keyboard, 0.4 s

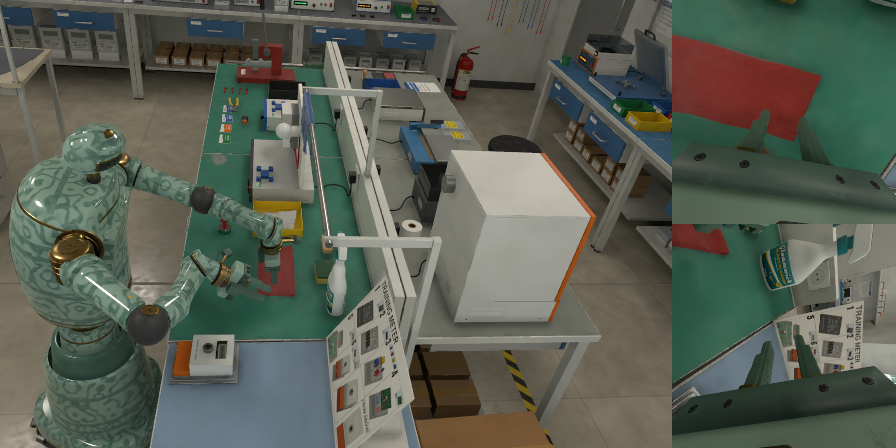R -106 1138 1215, 86 50 10, 50 -87 4, 30. L -87 1246 1418, 9 99 9, 12 7 -99, 39. Base. Camera 2107, 6 58 81, 100 -9 0

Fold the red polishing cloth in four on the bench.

L> d4 f31 s18 i2 j1
